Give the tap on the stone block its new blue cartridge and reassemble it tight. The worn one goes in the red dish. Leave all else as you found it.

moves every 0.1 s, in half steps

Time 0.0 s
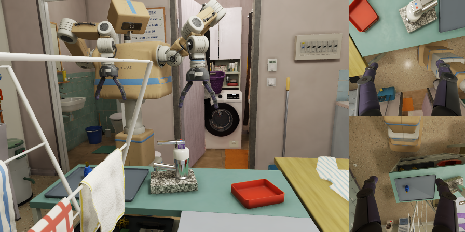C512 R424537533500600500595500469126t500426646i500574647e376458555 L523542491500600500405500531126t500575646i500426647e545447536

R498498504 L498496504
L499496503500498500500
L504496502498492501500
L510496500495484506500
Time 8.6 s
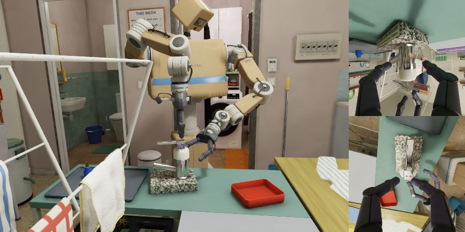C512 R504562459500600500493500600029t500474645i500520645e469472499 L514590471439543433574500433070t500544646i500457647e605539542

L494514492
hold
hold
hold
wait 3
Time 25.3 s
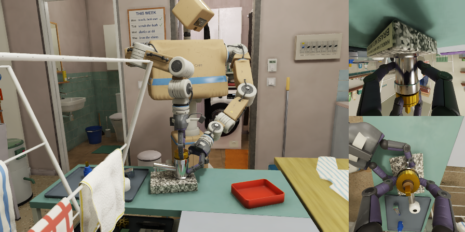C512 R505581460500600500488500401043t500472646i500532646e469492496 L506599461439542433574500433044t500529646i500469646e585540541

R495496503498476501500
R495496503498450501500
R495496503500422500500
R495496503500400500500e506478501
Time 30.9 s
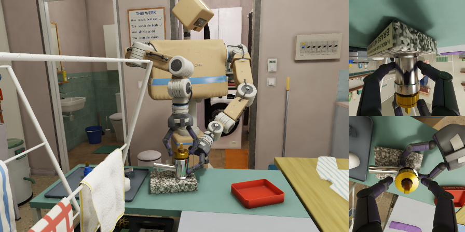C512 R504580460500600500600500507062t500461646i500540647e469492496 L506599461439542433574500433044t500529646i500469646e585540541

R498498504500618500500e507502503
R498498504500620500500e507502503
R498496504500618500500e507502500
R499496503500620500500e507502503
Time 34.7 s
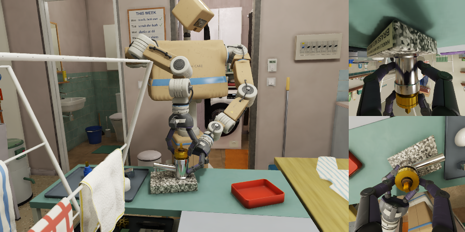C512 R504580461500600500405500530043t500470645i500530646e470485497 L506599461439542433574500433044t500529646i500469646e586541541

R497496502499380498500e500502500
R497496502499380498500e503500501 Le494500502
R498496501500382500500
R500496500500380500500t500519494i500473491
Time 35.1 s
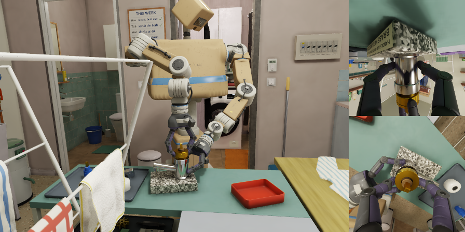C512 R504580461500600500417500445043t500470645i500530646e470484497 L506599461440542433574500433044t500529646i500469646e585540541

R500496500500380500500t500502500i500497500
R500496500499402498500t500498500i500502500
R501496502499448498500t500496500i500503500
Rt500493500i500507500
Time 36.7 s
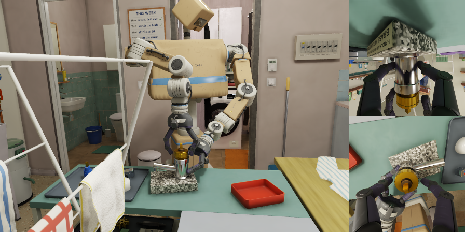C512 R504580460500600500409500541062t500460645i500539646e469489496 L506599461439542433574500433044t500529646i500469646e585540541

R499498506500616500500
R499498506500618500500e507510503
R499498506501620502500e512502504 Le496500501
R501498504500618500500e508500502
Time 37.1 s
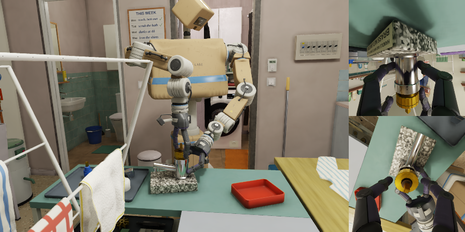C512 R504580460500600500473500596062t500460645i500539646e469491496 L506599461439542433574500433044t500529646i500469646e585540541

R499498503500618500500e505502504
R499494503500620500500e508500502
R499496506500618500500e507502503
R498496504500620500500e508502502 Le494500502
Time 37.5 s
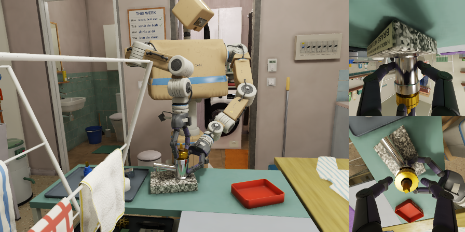C512 R504580460500600500558500582062t500460645i500539646e469491496 L506599461439542433574500433044t500529646i500469646e585540541

R498498504500618500500e507506500
R501498504500620500500e507504503
R499498503500618500500e510500500
R498498504500616500500
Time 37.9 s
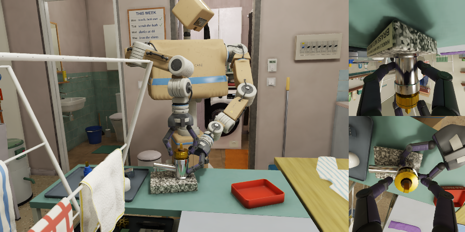C512 R504580460500600500600500507062t500460645i500539646e469491496 L506599461439542433574500433044t500529646i500469646e585540541

R498496504500620500500e506502501
R498498504500622500500e505498504
R501498504500620500500e508500504
R501496504500618500500e508504502
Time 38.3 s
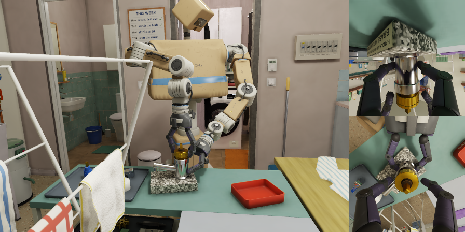C512 R504580460500600500568500426062t500460645i500539646e470492497 L506599461439542433574500433044t500529646i500469646e585540541

R498496504500616500500t500505500i500495500e504506502
R498498504500620500500
R498498504500616500500t500505500i500495500
R498498504500576500500t500504500i500495500
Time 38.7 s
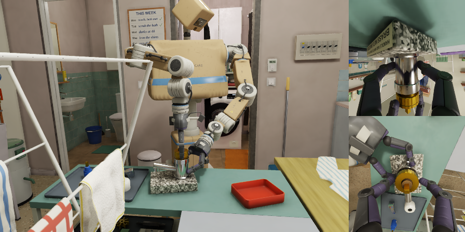C512 R504580460500600501489501401054t500465646i500535647e470494497 L506599461439542433574500433044t500529646i500469646e585540541

R498496504498530501500t500504500i500495500
Rt500504500i500495500
R499498506t500499500i500499500
Rt500510498i500484496
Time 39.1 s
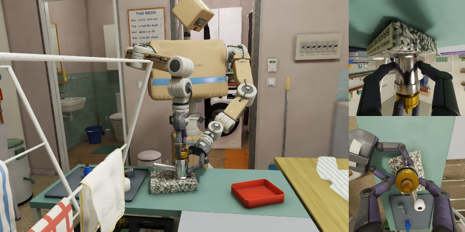C512 R504580460500600500475500403049t500467646i500532647e470494497 L506599461439542433574500433044t500529646i500469646e585540541

Rt500522494i500466488
R499498506500494500500t500532488i500454478
R499496506500456500500
R499496503500410500500t500532487i500453477
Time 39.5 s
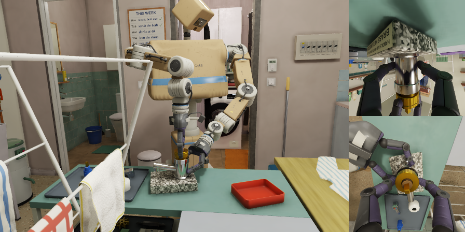C512 R504580460500600500498500400044t500470645i500530646e469494497 L506599461439542433574500433044t500529646i500469646e585540541

R499496503500386500500e507478503
R501494504500382500500
R501494504502384499500
R501494504502380499500
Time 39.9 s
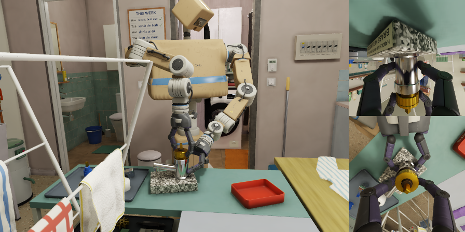C512 R504580460500600500576500435043t500470645i500530646e470490497 L506599461439542433574500433044t500529646i500469646e585540541

R501494504500378500500
R501494504500382500500
R501494504500380500500
R501494504500380500500e507498503
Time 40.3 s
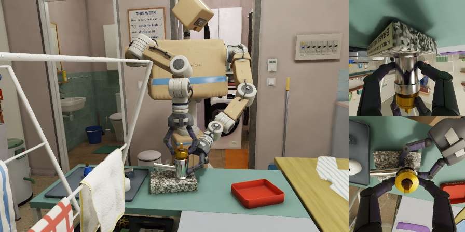C512 R504580460500600500598500517043t500470645i500530646e470485497 L506599461439542433574500433044t500529646i500469646e585540541

R501494504500380500500
R501494504500380500500e504504499
R501494504500378500500
R502492506500382500500e504504499
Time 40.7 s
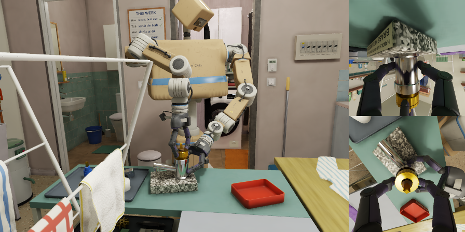C512 R504580460500600500548500588043t500470645i500530646e470485497 L506599461439542433574500433044t500529646i500469646e585540541

R502492506500382500500e504504499
R501494504500382500500e506502501
R502492506500380500500e507504503
R502492506500382500500e506502501
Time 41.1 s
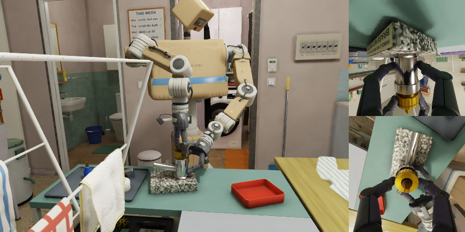C512 R504580460500600500463500593043t500470645i500530646e470485497 L506599461439542433574500433044t500529646i500469646e585540541

R501492504500382500500e507500503
R502492506500380500500e507502503
R501492504500382500500e506502501
R499492506500382500500e506498501
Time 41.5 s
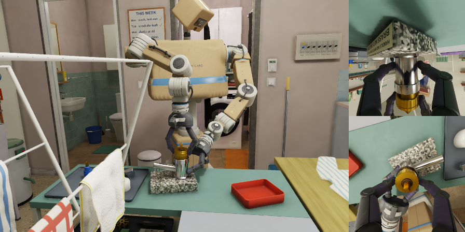C512 R504579460500600500404500529043t500470645i500530646e470485497 L506599461439542433574500433044t500529646i500469646e586540541

R499494506500382500500e504504502
R499496503500382500500
R499498503500380500500e506498501
R499496503500384500500
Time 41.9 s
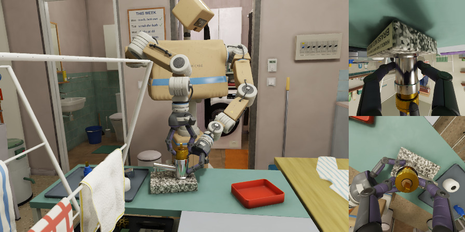C512 R504579460500600500416500445043t500470645i500530646e470483497 L506599461439542433574500433044t500529646i500469646e585541541

R499496503500380500500
R499496503500384500500
R499496503500426500500
hold
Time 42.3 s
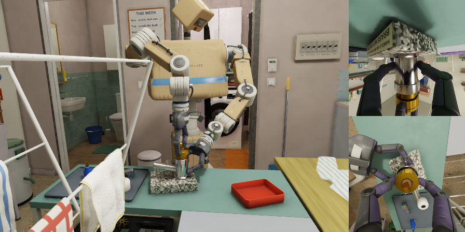C512 R504579460500600500469500405043t500470645i500530646e472479498 L506599461439542433574500433044t500529646i500469646e585540541

hold
hold
R499482503500500500500t500530489i500457480 L501500504t500481494i500528491
R499462503t500525491i500463485 L501496504t500498500i500503500
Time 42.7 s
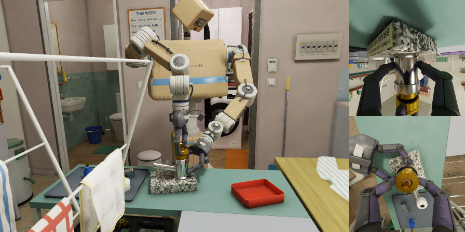C512 R504577460500600500469500405043t500470645i500530646e471479498 L506598461439543433574500433044t500530646i500469646e585540541

R498442504t500522493i500467488 L501494504t500502500i500498500
R495430503500506500500t500520494i500471490 Lt500503500i500496500
R481436504500534500500t500518495i500473491 Lt500509500i500492500
R461454503502564499500t500517496i500474492 Lt500513500i500489500
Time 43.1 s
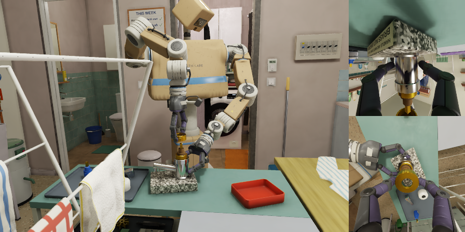C512 R502564460500600500453500412044t500469645i500530646e468470499 L506598462439543433574500433057t500537646i500463646e586540541

R432490500502578499500t500516496i500475493 Lt500510500i500493500
R410520496501582502500t500515496i500477493 L501496502t500504500
R401534497501582502500e418540483 L501484502502500496500
R400536498501584502500i500478494 L500466500507500493500
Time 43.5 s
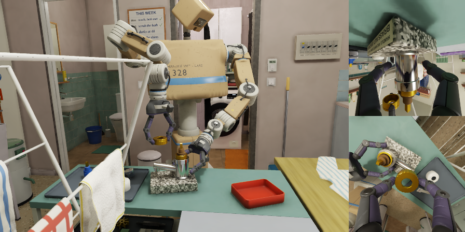C512 R483568459500600500411501455045t500469646i500530646e451472496 L506597462440545434574500433069t500543646i500458646e587539540

R398536499501584502500t500515496 L497450499512500489500
R398536499498584501500 L500440500515500487500
R400534498498584501500 L500436500517500486500
R400536498500584500500 L500436500516502484500t500495500i500505500
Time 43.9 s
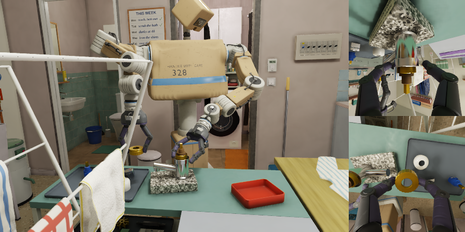C512 R460577458500600500401500517045t500469646i500530647e434480497 L505585461446558439575500433069t500543646i500458646e591531534

R400536498500584500500 L500446500514502488500
R401534497499582503500 L498460501510500490500t500495500i500505500
R401532497499582503500 L499476503t500495500i500505500
R405534499498584501500 Lt500495500i500505500
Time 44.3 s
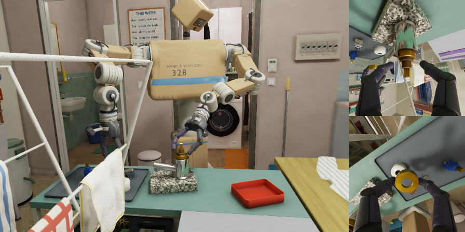C512 R438585456500600501430500571045t500469646i500530647e421488500 L505578461449564443574500433056t500536646i500464646e590524530

R412542499498590501500 Lt500495500i500505500
R427550499498592501500 Lt500495500i500505500
R454558500498592501500 Lt500495500i500505500
R479564502498588501500 Lt500495500i500505500
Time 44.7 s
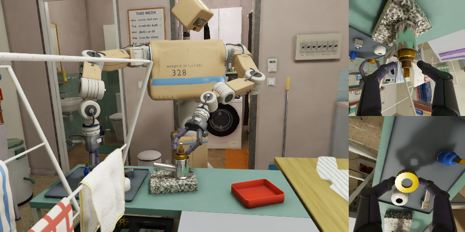C512 R425598456500600500491500600045t500469646i500530647e417498502 L505578461449564443574500433045t500530646i500469647e590524529

R497560502500580500500 Lt500495500i500505500
R502552503500568500500t500511498i500484496 Lt500495500i500505500
R503538505498542501500t500504499i500494499 Lt500495500i500505500
R503520505t500499500i500501500 Lt500495500i500505500
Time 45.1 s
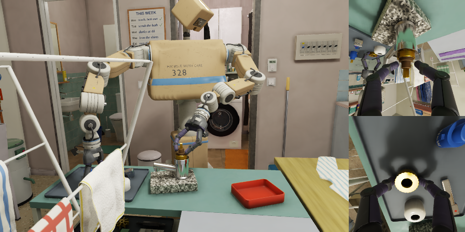C512 R424608456500600500532500595046t500468646i500531647e422508502 L505578461449564443574500433033t500524646i500475647e590524529

R501506504t500497500i500503500 Lt500495500i500505500
Rt500495500i500505500 Lt500495500i500505500
Rt500492500i500509500 Lt500495500i500505500
Rt500492500i500510501 Lt500495500i500505500
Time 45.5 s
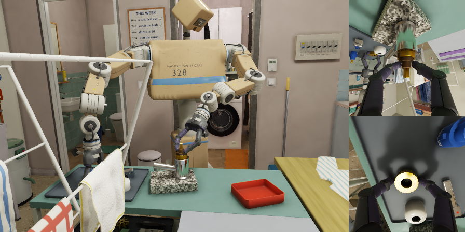C512 R424609455500600500532500595054t500463646i500533646e423509502 L505578461449564443574500433021t500518646i500480647e590524529

Rt500492500i500511501 Lt500495500i500505500
Ri500511501 Lt500499500i500501500
Rt500501500i500512501 Lt500495497i500508497
Rt500503500i500512501 Lt500490495i500515494
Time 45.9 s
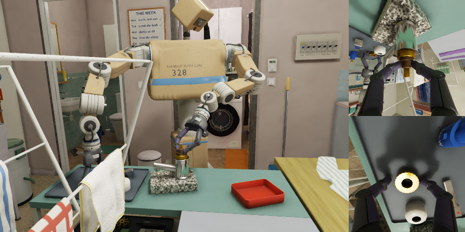C512 R424609455500600500532500595062t500458646i500536646e423509502 L505578461449564443574500433018t500516646i500482647e590524529

Ri500512501 Lt500488495i500517493
Ri500512501 Lt500493498i500510497
Lt500495498i500508497
Ri500511501
hold
Ri500509501
hold
Ri500509501
R505496507500502500500i500509502 L503496505
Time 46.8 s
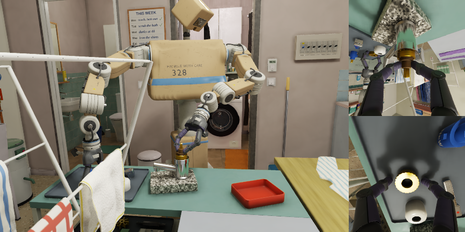C512 R424609455500600500532500595064t500460646i500540646e423509502 L505578461449564443574500433018t500516646i500482646e590524529

R505490507500508500500i500508502 L503492505
R505478507498520501500 L502490503
R502462506498536501500i500498500 L501486502t500494498i500509497
R502442506500554500500t500512500i500493499 L502484503t500493498i500512496
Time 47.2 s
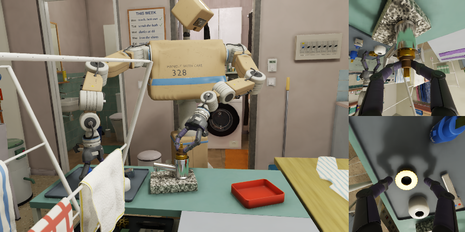C512 R424605455500600500546500589071t500460646i500547648e420507503 L505577461449564443574500433018t500516646i500482646e590524529

R502416506500574500500i500492498 L502486503t500491497i500513495
R498408511500590500500t500506500i500490499e470454509 L502488503t500490496i500515494
R490418524500596500500t500503500i500488499e465450512 L502490503t500489496i500517493
R476446543502594499500t500502500i500488500e455458523 Lt500488495i500519492
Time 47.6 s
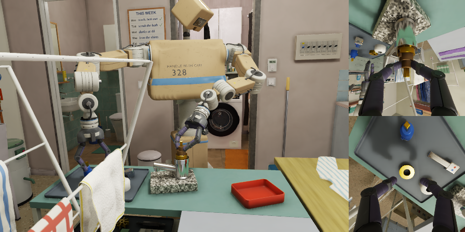C512 R423588457500600499589501545050t500470646i500536647e411497506 L505576461449564443574500433017t500516646i500482646e591523529

R462478565502594499500t500505499i500496499e441484541
R454500578502594499500t500501500i500497500e435500554
R450510583502590499500t500503499i500495499
R458510570502576499500t500508498i500487497
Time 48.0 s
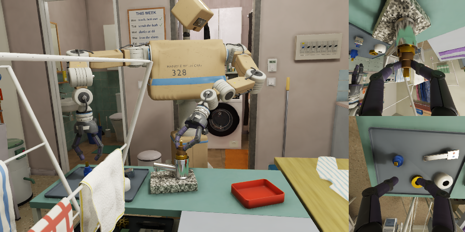C512 R413587472500600500597500477039t500473645i500529646e396495518 L505576461449564443574500433017t500515646i500482646e591523529

R472506548500552500500t500502500i500497500
R486502529500530500500t500496501i500502501
hold
R501498504500502500500
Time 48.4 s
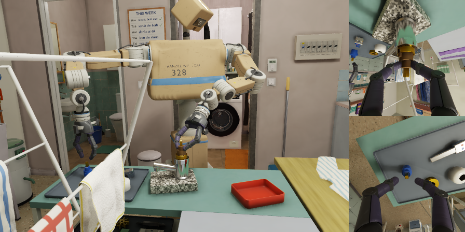C512 R409588479500600500588500453036t500473646i500526646e391496524 L505576461449564443574500433017t500515645i500482646e591523529

hold
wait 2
R504496502
R506494501
R506494501
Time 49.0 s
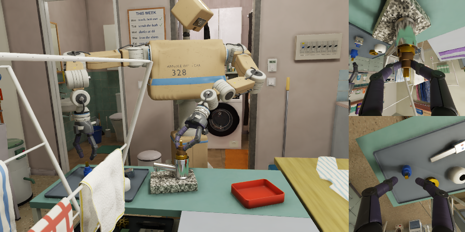C512 R409588479500600500588500453038t500472646i500527646e391496524 L505576461449564443574500433017t500515645i500482646e591523529

R504496502
hold
hold
R501512504 L502484503
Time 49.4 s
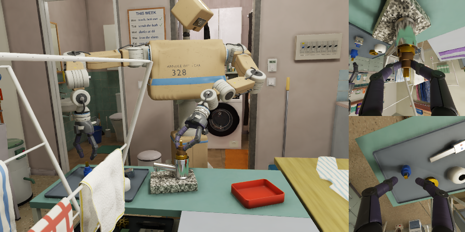C512 R410589479500600500588500453038t500472646i500527646e392496524 L505576461449564443574500433017t500515645i500482646e591523529

R499530503t500504500i500496500 L502472503
R498542504 L502458503
R498544504t500504500i500496500 L506452501
R499534503t500504500i500496500 L518448498500496500500
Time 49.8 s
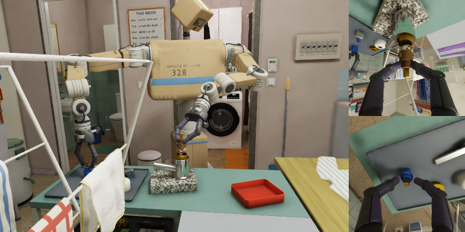C512 R409598479500600500588500453030t500476646i500523646e393499522 L506567461449564443575500433017t500515645i500482646e592520528

R499520503t500504500i500496500 L535456491500490500500
R501508504t500504500i500496500 L559484479500484500500
R502500503t500504500i500496500 L577514471500478500500
Rt500504500i500496500 L590526465500474500500e536506510
